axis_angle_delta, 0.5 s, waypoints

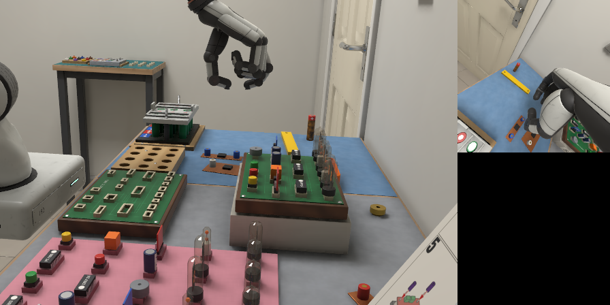R 539 181 146, 0 0 -100, 98 18 0, 13, tips 24 43 155, 25 91 156, 9 62 105, -14 57 94, -30 55 85. Base. Camera 610 -862 338, -8 95 -31, 100 9 4

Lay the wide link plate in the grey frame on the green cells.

position: 1.9 -7.5 -1.5; rotation: 0.00 0.00 1.00 33.5; gripper: 1.2; thumb: 0.0 0.0 0.0; index: 0.0 0.0 0.0; middle: 0.0 0.0 0.0; ring: 0.0 0.0 0.0; little: 0.0 0.0 0.0
base: 0.0 0.0 0.0
